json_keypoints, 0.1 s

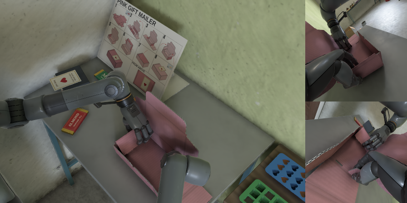R 559 -156 25, 24 -2 -97, 4 100 0, 0, tips 17 40 123, 24 53 125, 6 54 123, -13 54 121. L 552 46 39, 0 -2 -100, -1 100 -2, 36, tips 17 -25 123, 26 -77 125, 6 -78 124, -15 -77 121. Base. Camera 138 -507 1024, 44 49 -75, 74 -68 0
{"right": {"points": [530.1, -153.8, 141.1, 558.5, -165.6, 24.7, 559.4, -145.6, 24.6], "thumb": [16.6, 39.7, 122.8], "index": [24.0, 52.6, 124.6], "middle": [5.6, 53.5, 123.4], "ring": [-13.2, 53.9, 121.2]}, "left": {"points": [552.5, 48.1, 159.3, 552.0, 74.1, 38.8, 552.7, 18.1, 39.7], "thumb": [17.3, -24.9, 122.7], "index": [26.2, -76.6, 124.6], "middle": [5.6, -78.2, 124.5], "ring": [-15.2, -76.6, 120.9]}, "base": [0.0, 0.0, 0.000]}

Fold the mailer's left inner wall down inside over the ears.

{"right": {"points": [532.1, -154.5, 126.4, 558.3, -167.1, 9.6, 559.3, -147.1, 9.4], "thumb": [20.7, 65.1, 111.1], "index": [23.0, 36.1, 117.2], "middle": [5.6, 46.9, 120.3], "ring": [-13.1, 50.3, 119.8]}, "left": {"points": [556.2, 36.7, 173.2, 554.3, 68.5, 53.3, 555.3, 6.2, 53.0], "thumb": [17.3, -15.9, 123.7], "index": [26.2, -78.6, 124.6], "middle": [5.6, -79.2, 124.5], "ring": [-15.2, -79.6, 120.9]}, "base": [0.0, 0.0, 0.001]}
